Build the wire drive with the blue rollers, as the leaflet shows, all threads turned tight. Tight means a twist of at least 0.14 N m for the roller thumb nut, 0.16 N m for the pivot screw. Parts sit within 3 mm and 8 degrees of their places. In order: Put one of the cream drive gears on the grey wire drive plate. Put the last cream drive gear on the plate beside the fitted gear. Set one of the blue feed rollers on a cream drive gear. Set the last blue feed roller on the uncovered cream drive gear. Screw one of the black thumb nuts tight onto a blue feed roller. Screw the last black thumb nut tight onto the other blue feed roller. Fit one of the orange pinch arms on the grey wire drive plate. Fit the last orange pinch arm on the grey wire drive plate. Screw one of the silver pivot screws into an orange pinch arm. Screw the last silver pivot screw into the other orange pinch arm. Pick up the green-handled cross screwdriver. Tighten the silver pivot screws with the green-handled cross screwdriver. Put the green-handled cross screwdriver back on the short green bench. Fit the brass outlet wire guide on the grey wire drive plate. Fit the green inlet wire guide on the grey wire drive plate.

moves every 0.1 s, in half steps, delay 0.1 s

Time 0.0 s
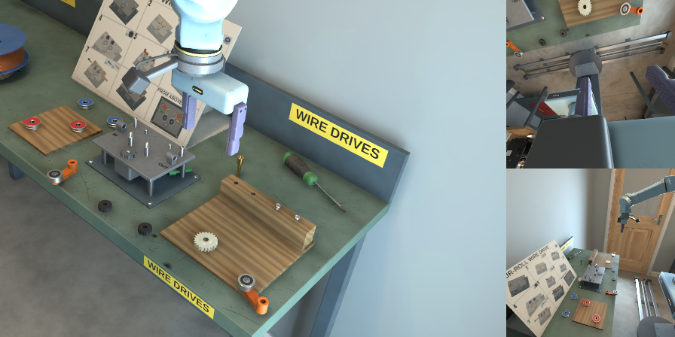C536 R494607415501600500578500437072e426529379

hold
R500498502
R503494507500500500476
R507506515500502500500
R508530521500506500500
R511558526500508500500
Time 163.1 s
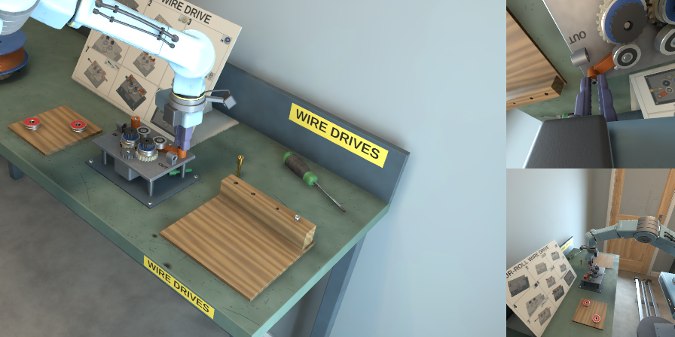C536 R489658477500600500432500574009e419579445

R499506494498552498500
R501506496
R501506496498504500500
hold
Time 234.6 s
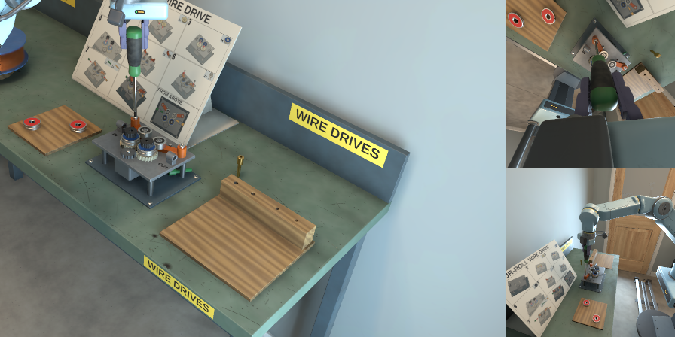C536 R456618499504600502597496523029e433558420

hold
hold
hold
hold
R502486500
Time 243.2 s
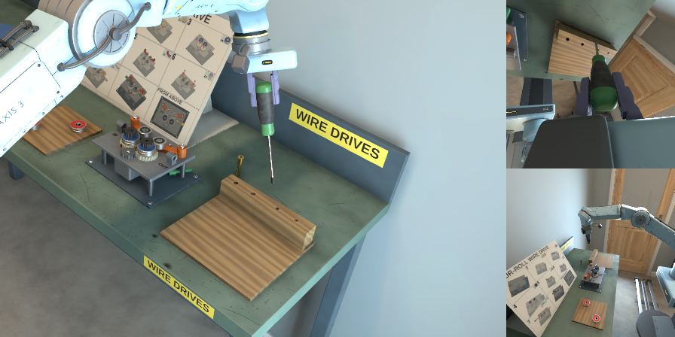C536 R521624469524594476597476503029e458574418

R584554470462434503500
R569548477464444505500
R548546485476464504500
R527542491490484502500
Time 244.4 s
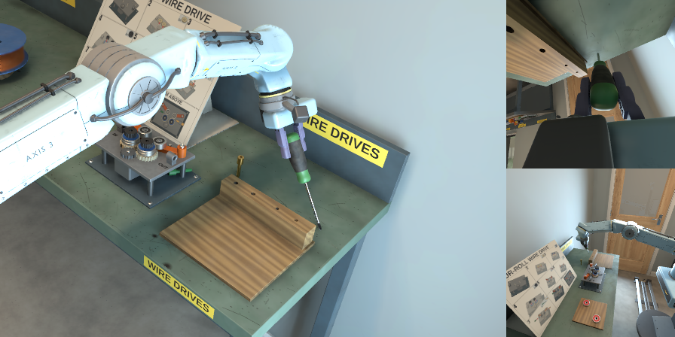C536 R541648466535588469579490560029e469596421

R476556543526496521500
R477560539528496521500
R480560534528498521500
R484562532526498521500
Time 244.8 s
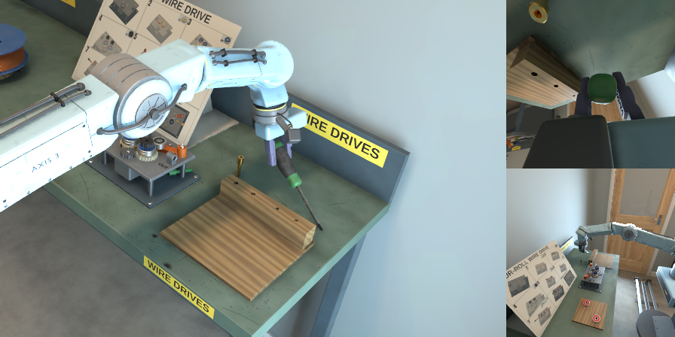C536 R535661475521597488579490560029e471600420

R487562527526498520500
R492560522526498518500
R495548515521498514500
R498536511514498512500
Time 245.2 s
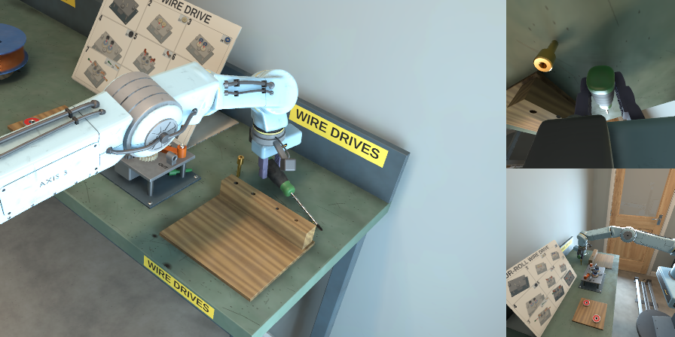C536 R533673480509599506579489560029e475606418

R497518507
R498508502505500503500
hold
hold
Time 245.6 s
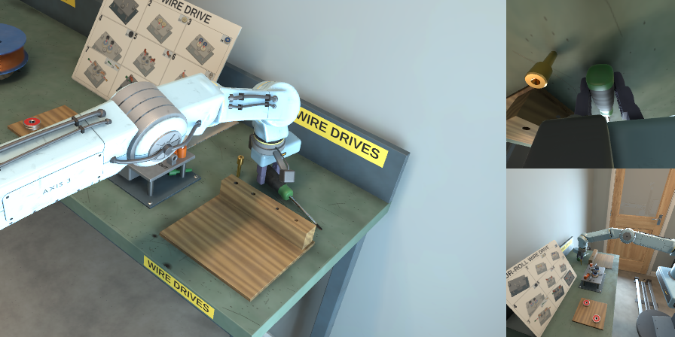C536 R532677482505599511579489560029e477609416

hold
R500502500500500502500
R500506500
R500508500
R500506500
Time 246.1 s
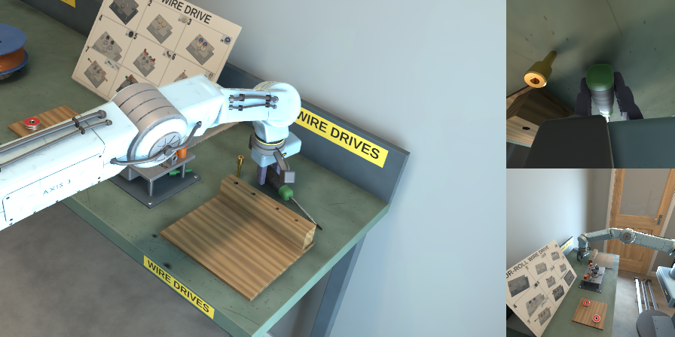C536 R532677482505599510579490560029e477609416

R500506500
R500508500
R500510500
R500510500
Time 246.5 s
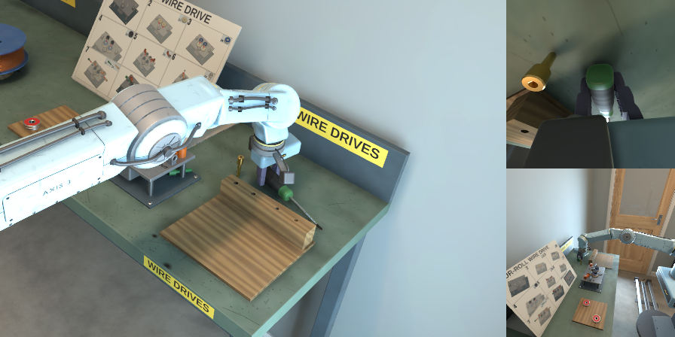C536 R532678482505599510579489560029e477610416

R500510498
R500510498
R500500500500500500500
hold
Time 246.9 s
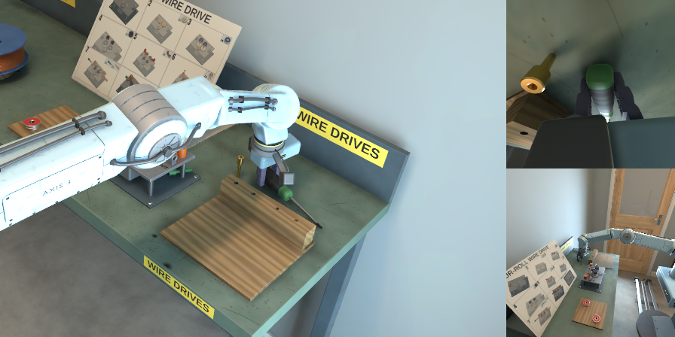C536 R532678482506599511579489560029e477610416

hold
hold
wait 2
R502500498500500502515
hold
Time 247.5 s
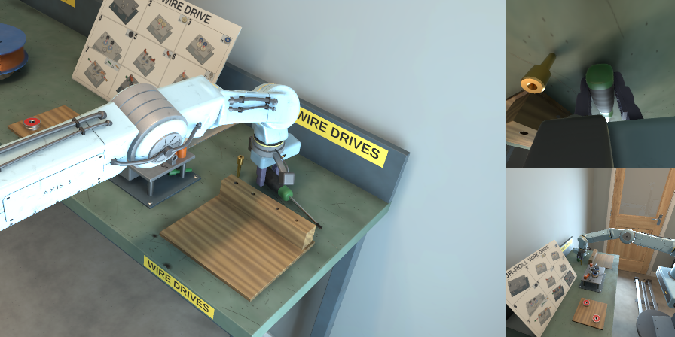C536 R532678482505599511579489560029e477609416

hold
hold
hold
hold
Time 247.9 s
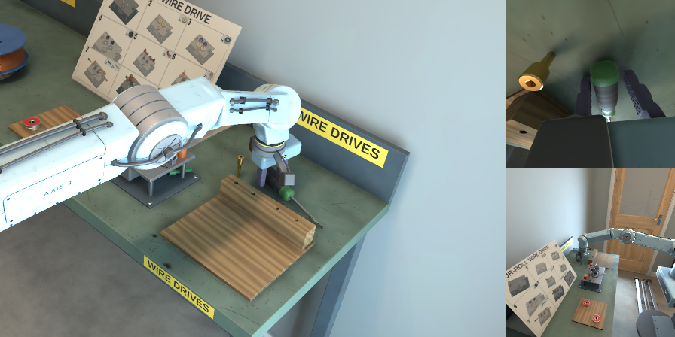C536 R533678481505599511579490560044e478610416

R498500498498500498500
R497500494493502495500
R496498491488502492500
R496498491490502492500
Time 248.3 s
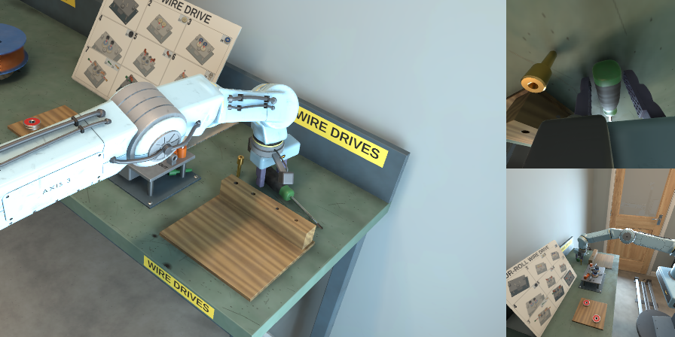C536 R532678481506599509580490560044e477609417

R499500494495502495500
R500504500
R500506502
R500504500
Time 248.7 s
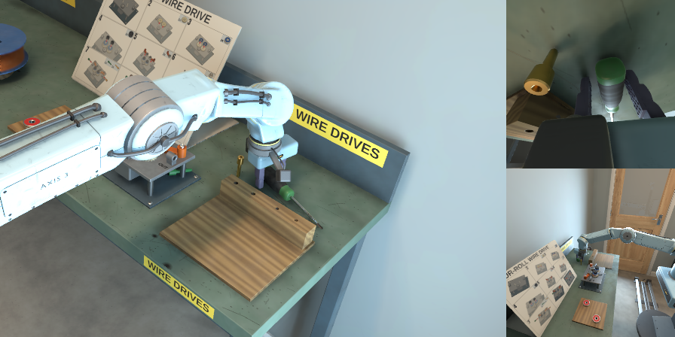C536 R532679480510599504580490559044e476607418

R500504500
R500508500
R500500500
hold
hold
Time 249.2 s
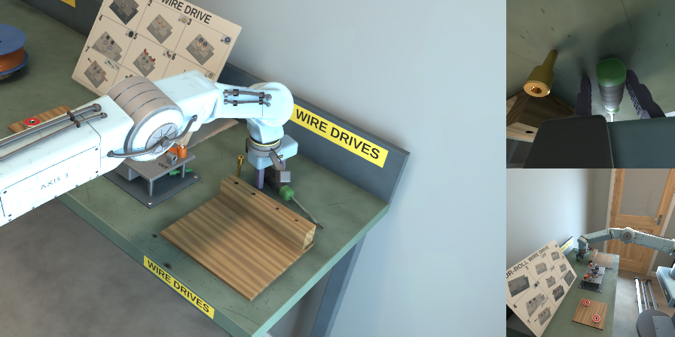C536 R532679480510599504580490559044e476607418

hold
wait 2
R498488500
R498478500
R500480500
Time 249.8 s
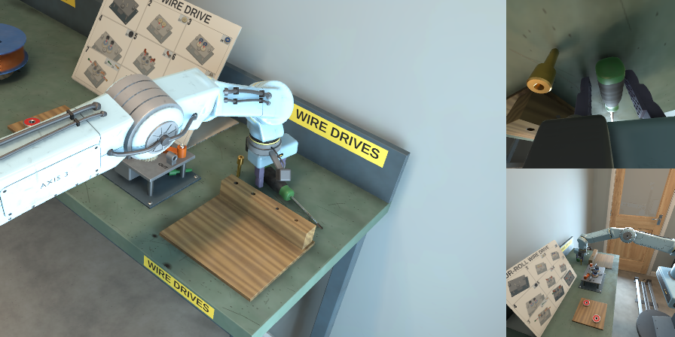C536 R532678480510599504580490559044e476607418

R505494503
R505500503
R505502503
hold
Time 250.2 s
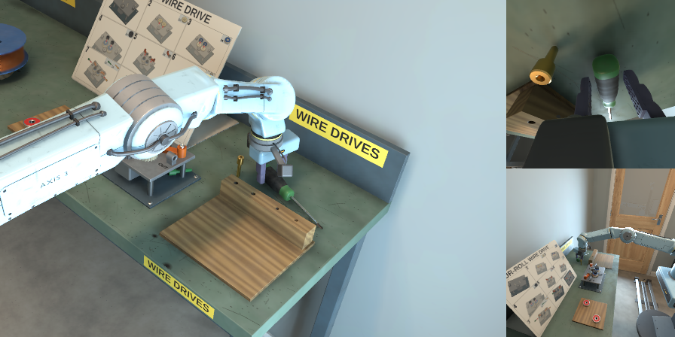C536 R532675480510599504580490559044e475607418

R500500500498500500460
R500500500500500500460
R500500500500500500460
R502500500500500500467
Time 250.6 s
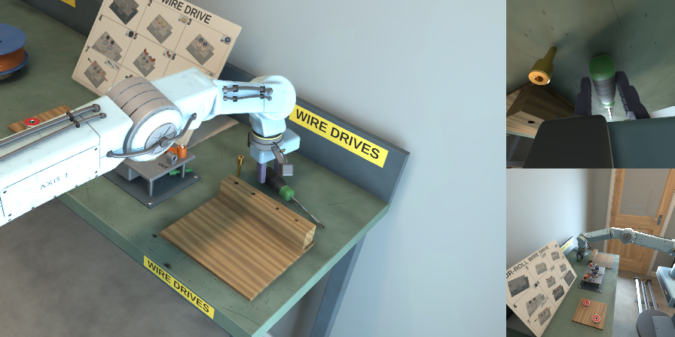C536 R532675481510599504580490559030e475608418

R500500500
hold
hold
hold
R507496507503500495500
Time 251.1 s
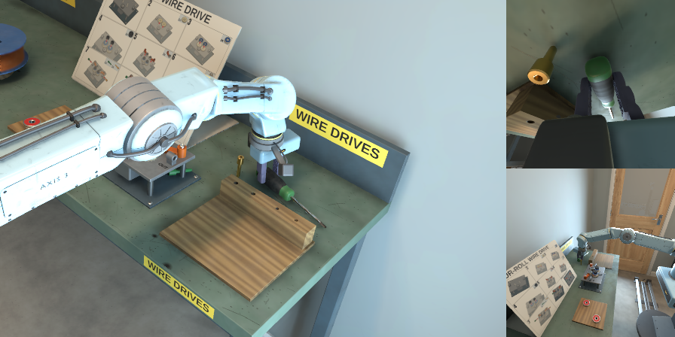C536 R532675480510599504580490559029e475608418

R515494515508500490500
R524494528513502483500
R531498535516502477500
R536502540520502474500
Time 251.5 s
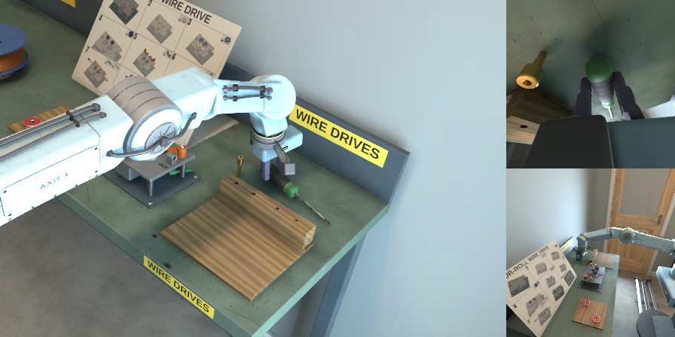C536 R536674484517598509579481558029e475608418

R538502542521502474500
R538502542520502474500
R534504538518502474500
R526506530514502479500
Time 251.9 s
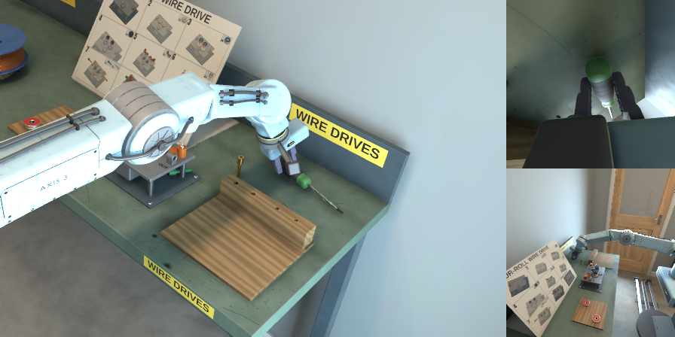C536 R543675492535591522574458553029e474612420

R520506521512502486500
R512504510
R503502504502500498500
hold
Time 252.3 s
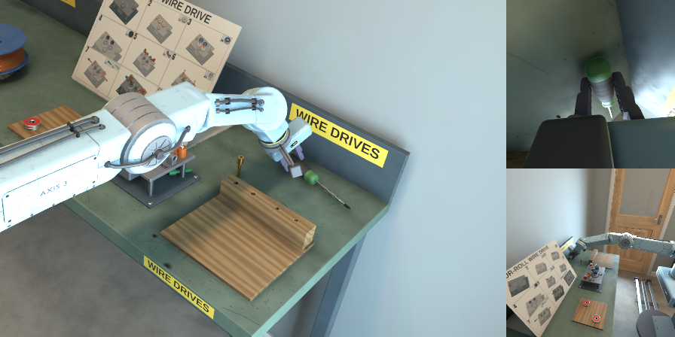C536 R548676497545585529570447548029e473617421

hold
hold
R502500500
R502504500
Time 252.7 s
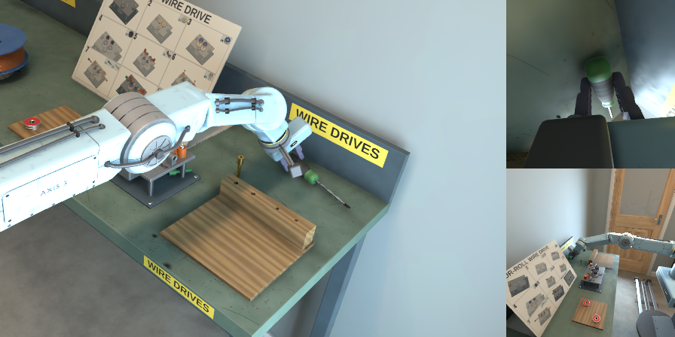C536 R548676497545584529569446548029e473616421

hold
R500506500
hold
R500500500
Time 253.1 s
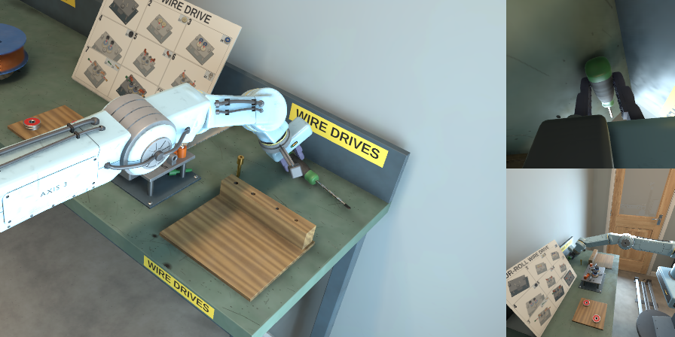C536 R548677497545584529569446548029e473617421

hold
hold
hold
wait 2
R500500500500500500517
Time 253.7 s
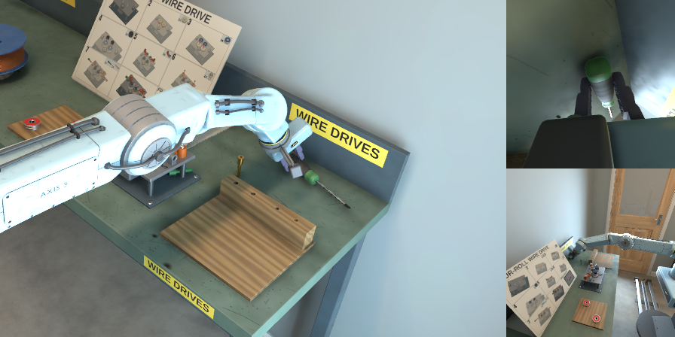C536 R548677497545584529569446548029e473617421

hold
hold
hold
R500500498
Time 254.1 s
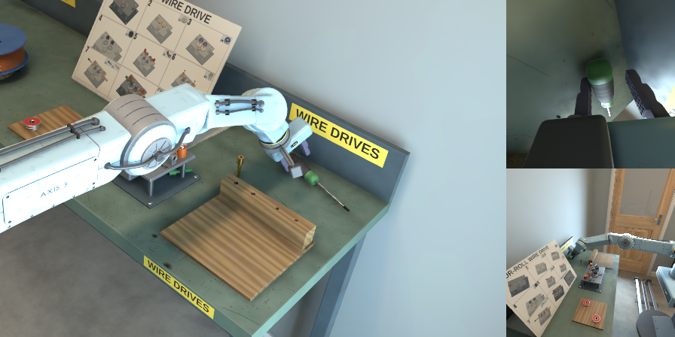C536 R548677497545584529569446548046e473617421

R497500496
R495498497
hold
hold
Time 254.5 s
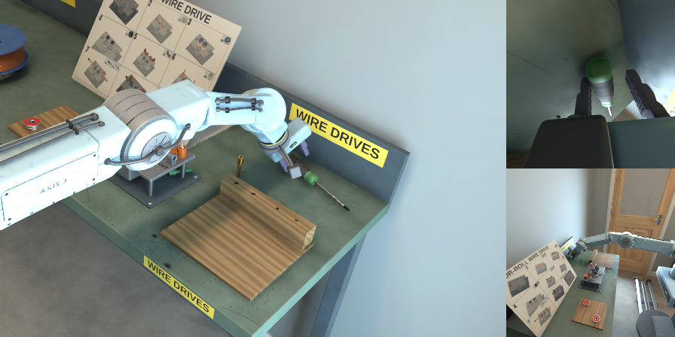C536 R547676497545584529569446548046e473615421

hold
R493488495
R486474490
R481460487503502506500
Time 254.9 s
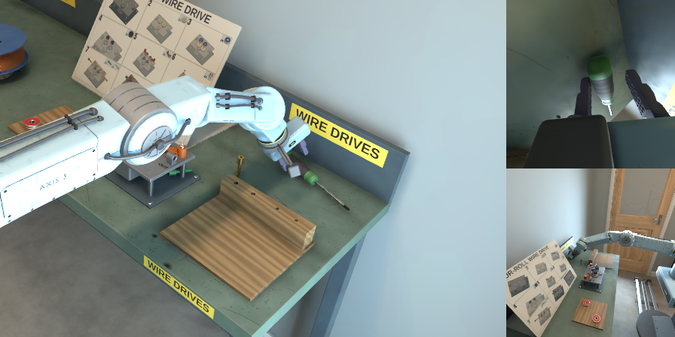C536 R547676496545584529569446548046e473612421

R477460486507506513474
R470458483515510524500
R457460480521514535500
R448460471523518545500
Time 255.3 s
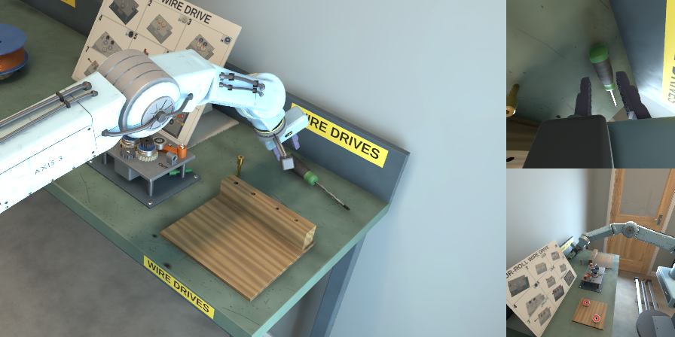C536 R540666493536587534578452540028e474597416

R439462469521520549500
R434468466521520549500
R433478466519520549500
R441488470514516544500
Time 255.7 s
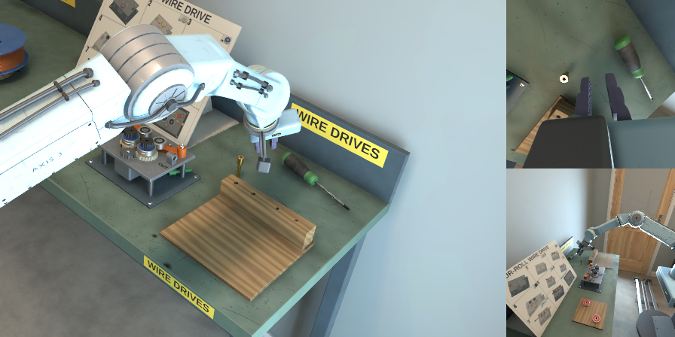C536 R527659486511589545595478521020e479582403

R451496479511512535500
R465506488506508523500
R480512494505504513500
R491512498
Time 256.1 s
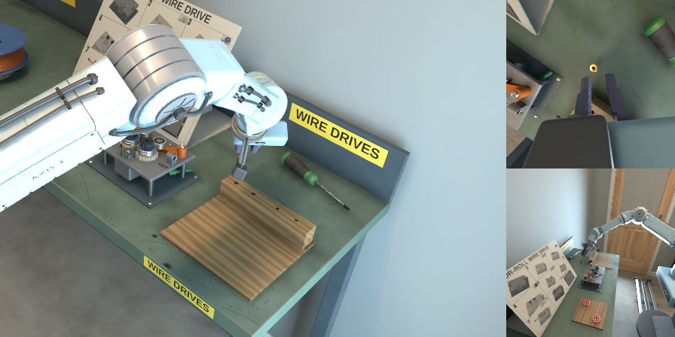C536 R518659482496586551599498512020e483577394

hold
hold
hold
R500514510
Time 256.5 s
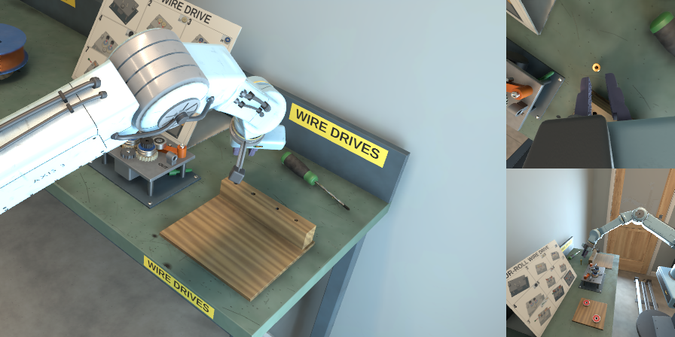C536 R517660481494585552599500511020e484578393

R499528518498500500500
R498534521
R499528516
R500524512
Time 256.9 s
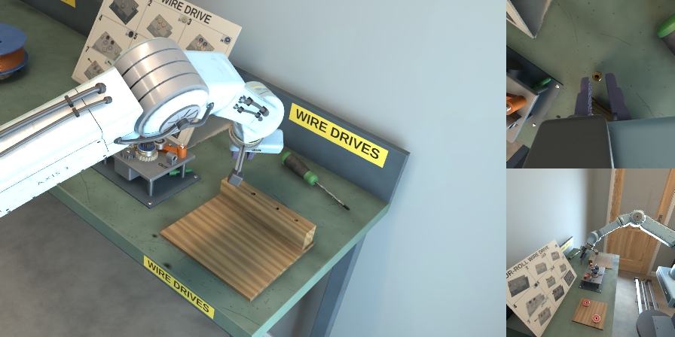C536 R517665485494586551599500511020e484582396

R500518510
R501510506
hold
R504500501
